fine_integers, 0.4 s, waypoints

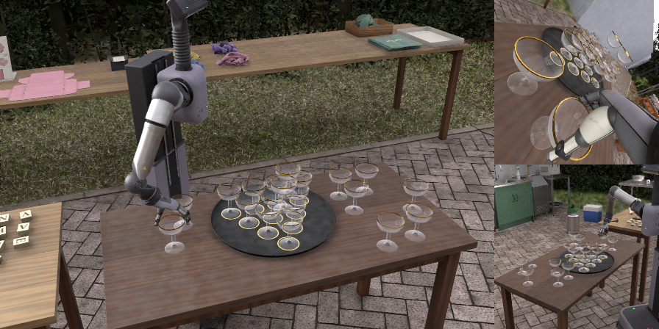R 245 -488 106, 0 0 -100, 81 59 0, 81, tips 13 -13 102, 18 89 104, 4 90 104, -10 90 101. Base. Camera 1033 -1608 1055, -36 80 -48, 92 40 -3
24472,-48812,10650,-14301,-27967,-2,8060,1274,-1331,10208,1780,8884,10430,357,9012,10420,-1028,9016,10125,0,0,0

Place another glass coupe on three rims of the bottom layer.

24475,-48810,10628,-14303,-27964,1,7065,1263,-1084,10213,1782,8318,10528,358,8316,10468,-1041,7847,10177,-4,3,-1
